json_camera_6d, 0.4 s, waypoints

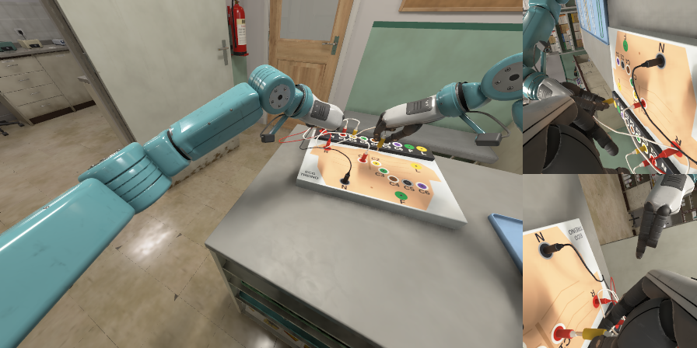R 335 -98 478, 16 33 93, -94 -23 24, 0, tips 16 36 124, 17 58 125, 6 45 62. L 168 -135 474, 29 -12 95, -94 -25 25, 9, tips 15 -30 124, 16 -64 126, 6 -43 74. Base. Head 0 43. Camera 390, 0 -73 -68
{"right": {"position": [0.335, -0.098, 0.478], "rotation": [-0.293, 0.916, -0.275, -0.943, -0.229, 0.243], "gripper": 0.000, "thumb": [0.016, 0.036, 0.124], "index": [0.017, 0.058, 0.125], "middle": [0.006, 0.045, 0.062]}, "left": {"position": [0.168, -0.135, 0.474], "rotation": [-0.203, 0.962, 0.185, -0.936, -0.246, 0.253], "gripper": 0.009, "thumb": [0.015, -0.030, 0.124], "index": [0.016, -0.064, 0.126], "middle": [0.006, -0.043, 0.074]}, "base": [0.000, 0.000, 0.000], "head": [0.001, 0.751]}

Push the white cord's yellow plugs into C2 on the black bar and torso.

{"right": {"position": [0.365, -0.071, 0.516], "rotation": [-0.313, 0.925, -0.216, -0.930, -0.252, 0.266], "gripper": 0.000, "thumb": [0.018, 0.050, 0.119], "index": [0.019, 0.043, 0.120], "middle": [0.006, 0.045, 0.062]}, "left": {"position": [0.179, -0.138, 0.481], "rotation": [-0.205, 0.960, 0.188, -0.929, -0.252, 0.271], "gripper": 0.009, "thumb": [0.016, -0.031, 0.124], "index": [0.015, -0.065, 0.125], "middle": [0.006, -0.043, 0.075]}, "base": [0.000, 0.000, 0.000], "head": [0.003, 0.749]}
